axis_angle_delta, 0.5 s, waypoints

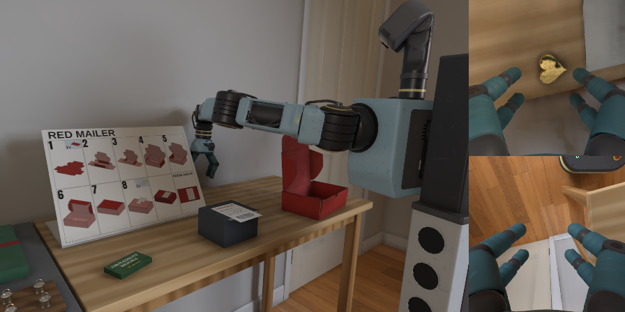R 340 -312 141, 0 0 -100, 0 100 0, 48, tips 19 -32 131, 19 32 131, -19 31 131, -19 -32 131. L 587 372 84, -2 7 -100, -2 100 7, 60, tips 19 38 131, 19 -38 131, -19 -38 131, -19 38 131. Base. Camera -484 778 361, 88 -45 -18, -45 -89 4

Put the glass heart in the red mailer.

right position: 0.0 0.0 0.0; rotation: -0.29 0.94 0.17 0.1; thumb: 0.0 0.0 0.0; index: 0.0 0.0 0.0; middle: 0.0 0.0 0.0; ring: 0.0 -0.1 0.0
left position: 0.3 1.0 -6.6; rotation: 0.44 -0.73 -0.53 1.1; gripper: 6.0; thumb: 0.0 0.0 0.0; index: 0.0 0.0 0.0; middle: 0.0 0.0 0.0; ring: 0.0 0.0 0.0
base: 0.0 0.0 0.0
